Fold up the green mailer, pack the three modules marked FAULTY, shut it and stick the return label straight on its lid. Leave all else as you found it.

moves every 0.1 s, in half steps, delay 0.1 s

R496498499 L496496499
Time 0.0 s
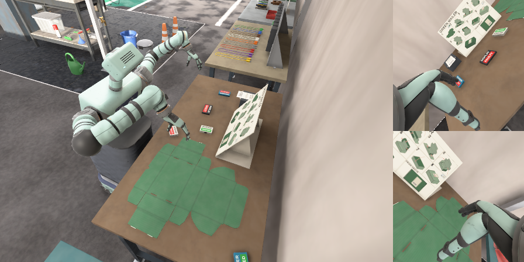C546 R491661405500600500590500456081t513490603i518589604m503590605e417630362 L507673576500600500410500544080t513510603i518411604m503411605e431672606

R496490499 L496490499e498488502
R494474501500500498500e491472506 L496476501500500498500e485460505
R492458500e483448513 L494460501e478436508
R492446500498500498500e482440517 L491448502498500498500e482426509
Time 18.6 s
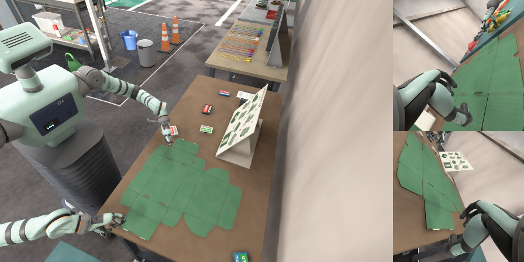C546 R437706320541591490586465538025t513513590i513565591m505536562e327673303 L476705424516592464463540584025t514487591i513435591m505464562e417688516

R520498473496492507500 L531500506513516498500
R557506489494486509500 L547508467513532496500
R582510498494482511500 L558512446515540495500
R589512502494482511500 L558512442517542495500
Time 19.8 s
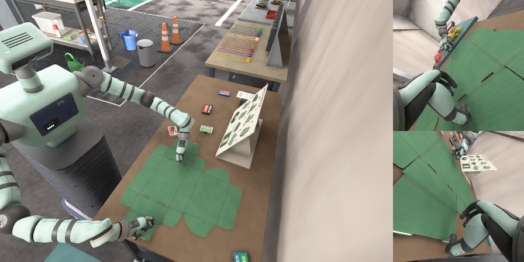C546 R463716319528595490577484562025t513513590i513565591m505536562e362669314 L494715408507598483519516597025t513487591i513435591m505464562e442677485

hold
hold
L508496532
L517498567500502500500
L521498578
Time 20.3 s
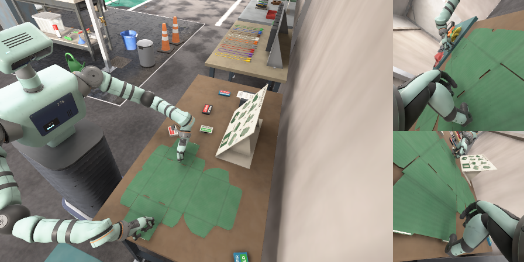C546 R463716319528596490577484562025t513513590i513565591m505536562e362669314 L495715413507598483519516597025t513487591i513435591m505464562e442677486

L521498578500502500500
L521498578500502498500
R490498498 L520498575500502498500
R461498490498504500500 L520498573500504500500
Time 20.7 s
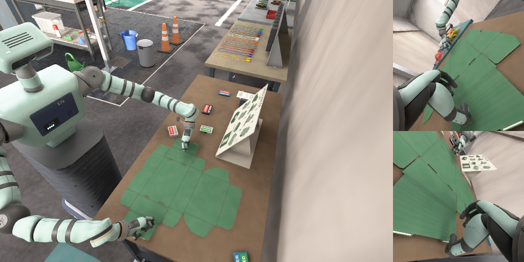C546 R462716319528595490577484562025t513513590i513565591m505536562e362669314 L500716430507598482521516597025t513487591i513435591m505464562e441675494

R436498483498508500500 L519500569
R453510493 L507510538
R485524505 L495522503
R500522510502500500500 L494522491
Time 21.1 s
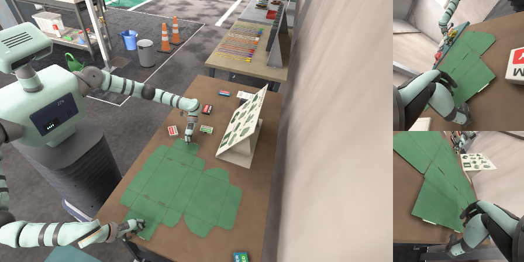C546 R453718318528595488579485559025t513513590i513565591m505536562e352670309 L503718441507598482522516596025t513487591i513435591m505464562e441673497

R502512509 L496512491
R501504506 L497504495
hold
hold
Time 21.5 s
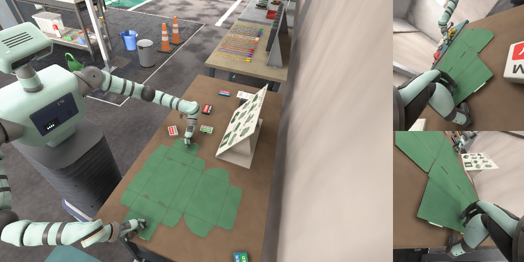C546 R454721319527595488579485559025t512514590i513565591m505536562e353672310 L503721440507598482522516596025t513487591i513435591m505464562e440675495

Rt502499500
R500500502 L496498497
R501500506t503499501 L495498493
R502500511 L494498491
R504500513t503500501 L492498488
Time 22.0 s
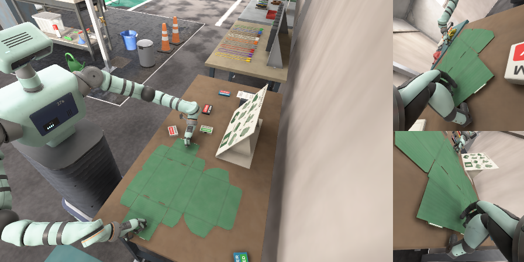C546 R454721319527595488579485559025t512513590i513565591m505536562e353672310 L503721439507598482522516596025t513487590i513435591m505464562e440675495

R504500513502500498500t503500501 L494498491498500502500
R501494506506500491500 L497492495487500504500
R499490504512500482500t503500500 L498486498475500505500
R497486504516500479500t503501500 L498482500466500507500
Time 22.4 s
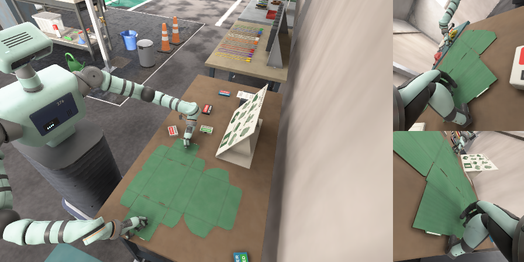C546 R455720321530595490579482559026t513512591i513565591m505536562e353673311 L502720437506598479522520596026t513488591i513435591m505464562e440676495

R495484503516500479500 L496480501464500507500t500499499
R497484504515500478500t503502499 L496482501466500507500
R497486504514500480500t503503499 L496484499470500506500t501498499
R498490502 L496488497481500504500t501498499
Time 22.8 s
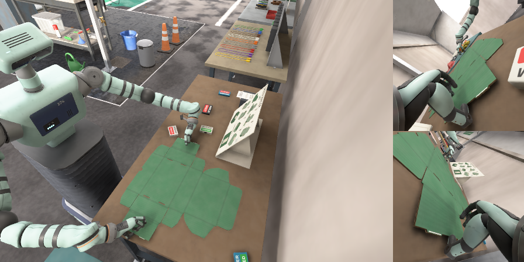C546 R455718321544590500574464556027t513511591i513565591m505536562e348678312 L502717437500589455520544588026t513488591i513435591m505464562e439678494

hold
R499496504502502498500t502504498 Lt502498499
Lt501498499
hold
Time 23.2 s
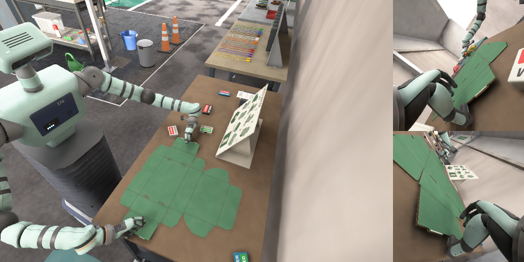C546 R455717321548588503573458555026t514512591i513565591m505536562e346680313 L502716437499585448519551584026t513488590i513435591m505464562e440678492

Rt503503499
Lt501498500
L495496495t502498500
R497496504t504501500 L491496494
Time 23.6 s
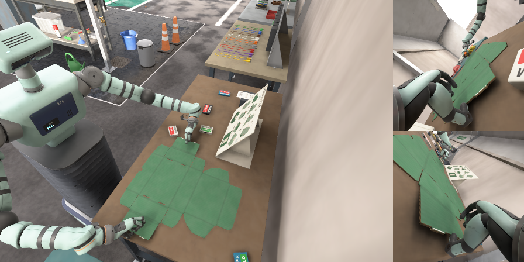C546 R455717321548588504573458554024t513514590i513565591m505536562e346680312 L502716437499585448519551584025t513487590i513435591m505464562e440678492

R493494503500498498500t503501500 L485496493
R487494502 L479494492t502497499
R480494500 L471494490498498500500t501497499
R476496499 L465494489
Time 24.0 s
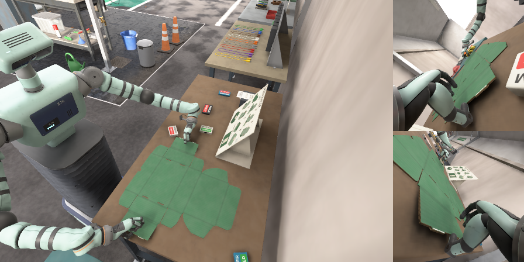C546 R454716321548587504572458555025t513514590i513565591m505536562e345680312 L500716437499586448519551584025t514487590i513435591m505464562e438680495

R472496496 L462494488
R468496496502498500500 L460494486
R466496495 L456496485498498500500
R466494495t503501500 L454496487
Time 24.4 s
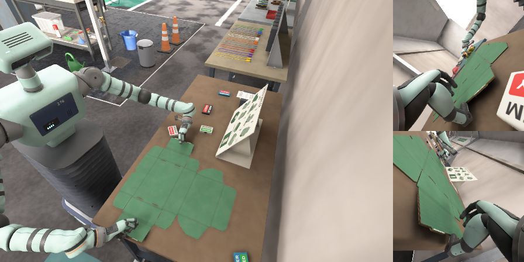C546 R448716319548588504572458556025t513513590i513565591m505536562e339680310 L493715435500585448519551584024t514486590i513435591m505464562e432684501

R464496495500498500500 L454496487500498502500
R466496495 L456496485
R468496496 L458496485t501499500
R470496496 L460496488498500500500
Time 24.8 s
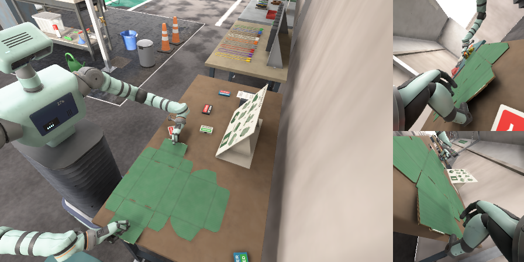C546 R440715317548588505571458557025t513513591i513565591m505536562e332680308 L484714434500586449517551584024t513486590i513435591m505464562e425687507

R474496497 L465496489t502499500
R478496500502498500500 L471496490498498502500
R484496501 L477496491
R489496502t504502499 L483496493
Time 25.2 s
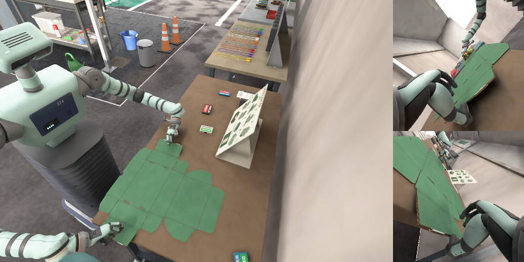C546 R435715315548588505571458557025t513513591i513565591m505536562e327679307 L477714432501586448517551584025t514487590i513435591m505464562e421689510

R495494505 L489494492
R498488508 L492488490
R502484511 L492484490
R504482513t504502500 L492482488t502498500
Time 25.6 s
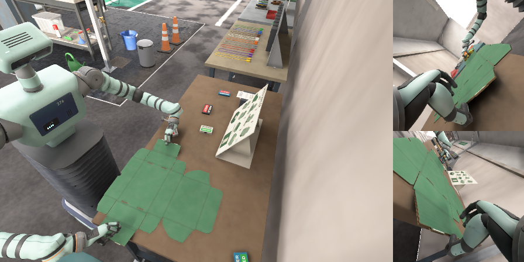C546 R433713315548588506570458557025t513513590i513565591m505536562e325679306 L475713431501585448516551584025t514487590i513435591m505464562e420690511

R503482515t505502500 L493482486
R503484515 L493482484
R505484515500500500500 L493484484500500500500
R505486515498500502500 L493486484504500499500
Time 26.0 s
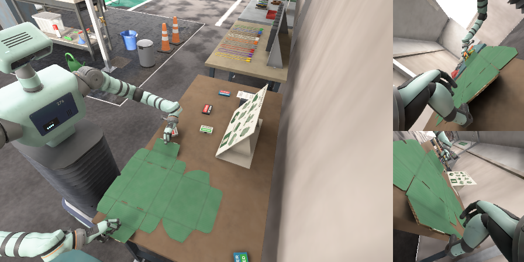C546 R434710317548588505570458557026t513513590i513565591m505536562e325677305 L474709430501586448516551584026t514488591i513435591m505464562e421688512

R507486518497502504500 L491488482509500498500
R506486522497502505500 L490488480509500498500t502497500
R507488524497500505500t505503499e514478491 L490488478508500500500
R507490524497500505500 L491490476508500500500
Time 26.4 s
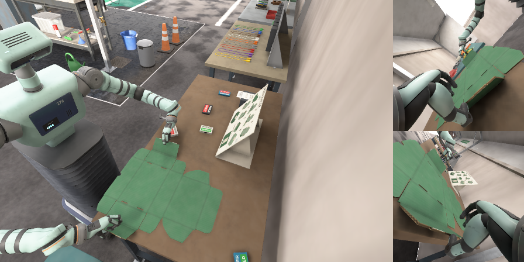C546 R435706319545589502572462558026t513513590i513565591m505536562e327673303 L473706427502588453517546587025t513487590i513435591m505464562e423686512

R502492509497500505500 L496492491509500498500t503498500
R492492480497500505500 L506492520509500498500
R506492471495500505500t502501500 L525494519511500498500
R540500484495500507500 L542502486513500498500
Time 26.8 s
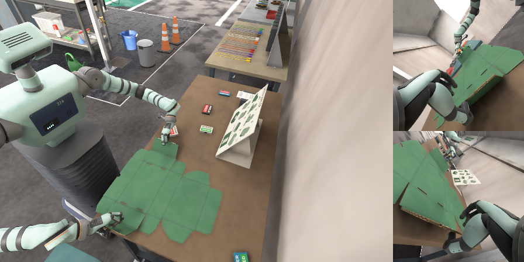C546 R435705319541591500573467560023t517515590i513565591m505536562e328669301 L474704427503592460518539590024t516486590i513435591m505464562e425683513

R573508494492500509500t499500501 L558508456513500496500t500499500
R589510495492502509500t498500501 L568512444515500495500
R590514500492502509500t497499501 L567516440517498495500t499500500
R587518505490500510500 L559520438517498495500
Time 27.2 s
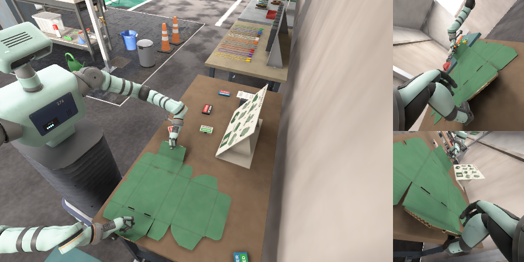C546 R449707316535594496575475561024t517514590i513565591m505536562e344668305 L486707420505595470519529594024t516486590i513435591m505464562e435679501

R564526515490500508500t499500500 L537528446515500495500t499499500
R533536527493502505500 L508538459513500496500t499499500
R513534529497502504500 L490538469509498498500t499498500
R507528518t510508497m500498499 L489528475t500495499
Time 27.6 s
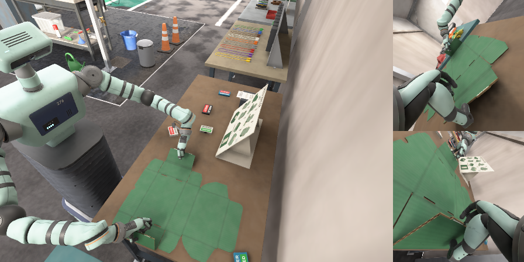C546 R462712317529595489576484563032t506507592i513565591m505539564e361667313 L495712411507598482519517597028t514490591i513435591m505464562e442676486

Rt513510496m500496498
Rt517512495 Lt504491498
Rt519513495m500495497
Rt519514493m500494497 L492504480t505489498
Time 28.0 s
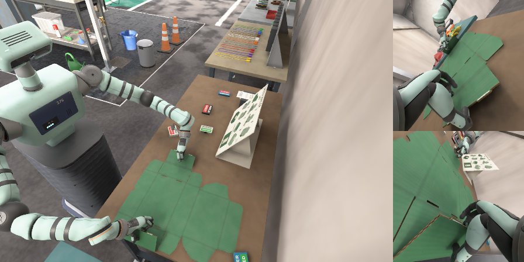C546 R462714318526595486577488563034t501506592i513565591m505540565e362667314 L495715411508598484519514597030t512492591i513435591m505464562e442676485

Rt518515492m500494497 Lt505491498
R503514515t512508498i501496500m500496498
Rt510506499m500497498 Lt505491497
hold
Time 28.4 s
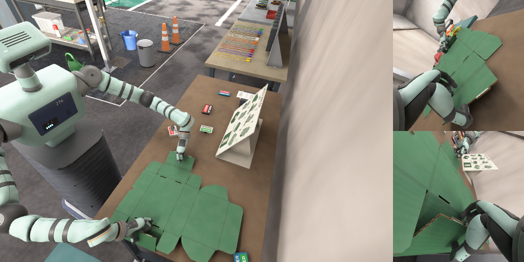C546 R462714317527595486577487563032t503508593i513565590m505540564e362667313 L494715409508598484519515597027t514489591i513435591m505464562e442677484

R502510511m500498497 L495502493t505492497
R500500502i500501501 L496500497t504493498
R496492497 L498496502
R495488497m500499498 L497494504t502497499
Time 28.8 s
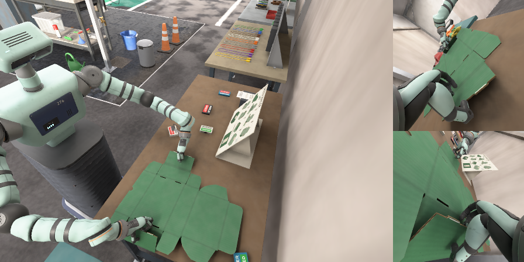C546 R462714318527595488577486563032t503505593i514560590m505539562e362668313 L495715410508598483519515597022t517484589i513435591m505464562e442677485

R493488505t509507498 L495496507t501498500
R491492513m500499498 L490496508t500499501
R486496520 L485498513t499500501
R479498524 L480498518t498500501
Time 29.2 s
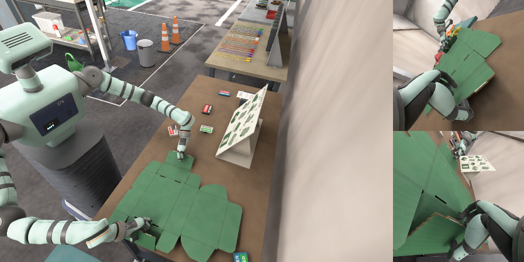C546 R461712318528595489577485562030t507508593i514561591m505539561e360667312 L494715412508598483519515597021t518483589i513435591m505464562e441677487

R474500529t505505499 L473498523500502500500t498500501
R469500534m500499498 L468500526t498501501
R463500540t505506499i500499500 L465500530t498501501
R461500541502502498500i500498500m500500498 L463500533
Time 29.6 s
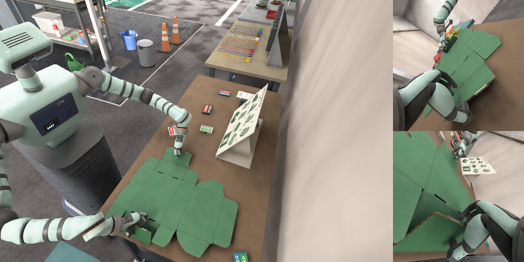C546 R456712323528595489577485562029t508508593i514561591m505539560e354668309 L490715417508598483519515597023t515485590i513435591m505464562e439678494

R461500543t505507499m500500497 L462500535
R463500544502502500500t506505498i499505501m500499502e476500489 L462500535500502502500
R463500540t507506497m500498503 L465498534
R466500538t507506496 L465498530
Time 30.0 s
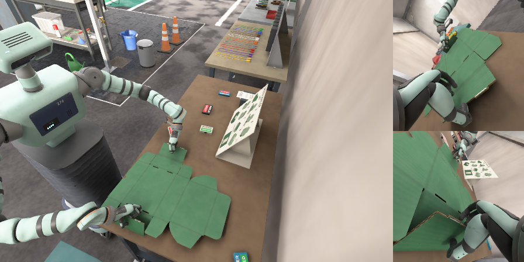C546 R448712331528595488577485562028t508509593i514561591m505539559e348668306 L483715425508598483520515597025t513487591i513435591m505464562e434679504

R471500533504502499500t508507496m500497502 L471500525
R476502530t509507496m500497502 L476500520
R481504523t509507495m501497502 L481500515t501499499
R487504514t509507495m501496502 L486500507
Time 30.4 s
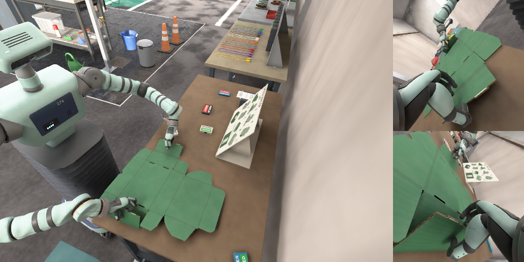C546 R442711337528595488578485561029t509511592i513565592m505539562e344669305 L477715431508598483520515597025t512487591i513435591m505464562e430679512

R489500502t510507495
R490498490t510507494m500495501 L496498499
R489492482t510506494m500494501 L496498497500502500500t502499500
R488482477t509505494
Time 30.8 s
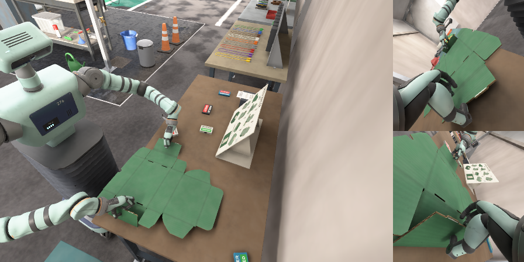C546 R440710337528595488577485562026t512513591i513565592m506538563e342668304 L476715432507598483520515597025t513487590i513435591m505464562e429679513

R491478482m500496501
R495482493m500497500
hold
Rt503501497 Lt502499499
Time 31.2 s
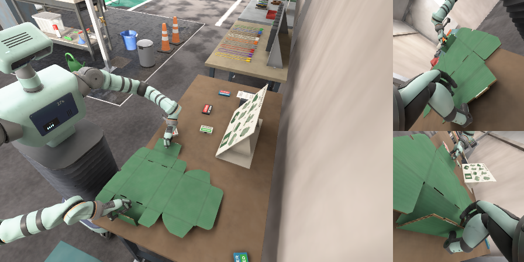C546 R438707333528595488578485561021t517516589i513565592m506535564e339665302 L476715432507598483521515597025t513487591i513435591m505464562e429678513

R498496502500500500500t503500497 L498496500
Rt502500497m499499500
Rt501499498 Lt502499500
R500498502
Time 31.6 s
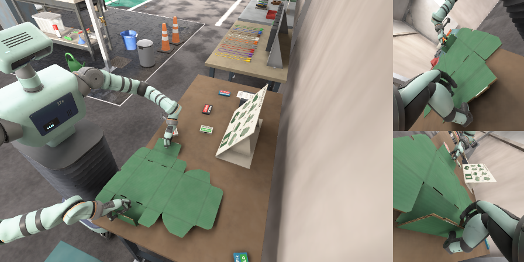C546 R438707333528595488577485562021t517516589i513565592m505534564e339665302 L476715432507598483521515597025t515487590i513435591m505464562e429678513

Rt501499498m499500500 Lt503498500
Rt501499498m500500499
Lt501498499
Rm500501499
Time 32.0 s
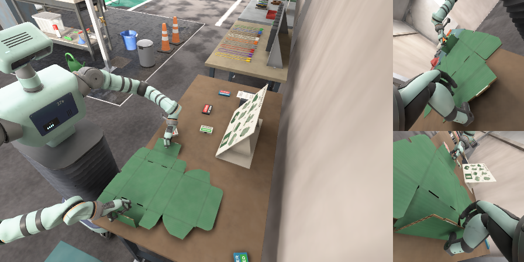C546 R438707333528595488577485562023t516515589i513565592m504535564e339665302 L476715432507598483521515597025t516487590i513435591m505464562e429678513

Rt501499498m501501499
Rm501501498 Lt500499500
Rt501498499m501501498
Rm500500498
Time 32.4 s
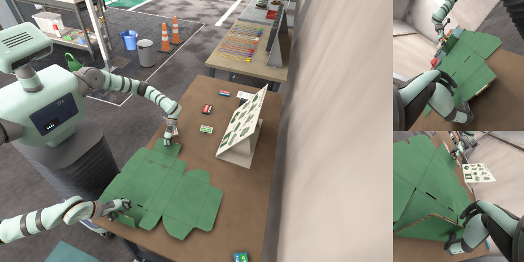C546 R438707333528595488577485562024t516514589i513565592m505536563e339665302 L476715432507598483521515597024t516486590i513435591m505464562e429678513

Rt502498499m500500498
hold
R496496499 Lt499500500
R492496490m500500501 L498498502
